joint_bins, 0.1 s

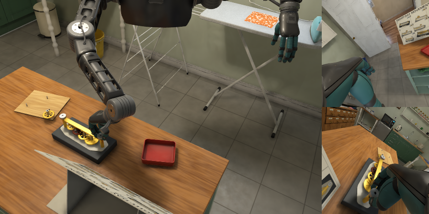R joints 79 9 -96 46 -105 112 -20, 602 -180 103, 0 0 -100, -55 -83 0, 18, tips 15 32 124, 24 65 125, 6 65 125, -10 40 62. L joints 56 121 -44 127 103 -56 16, 381 467 377, 0 0 -100, -100 0 0, 96, tips 15 12 123, 21 -106 124, 4 -106 125, -13 -107 122. Torso joints 495. Base. Camera 1291 44 906, -73 0 -68, -3 100 3

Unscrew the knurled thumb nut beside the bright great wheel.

133 140 119 157 116 116 105 9 128 128 128 128 128 128 128 128 128 128 128 127 128 128 128 128 128 128 128 255 128 128 128 128 128 128 128 128 128 128 128 128 128 128 128 128
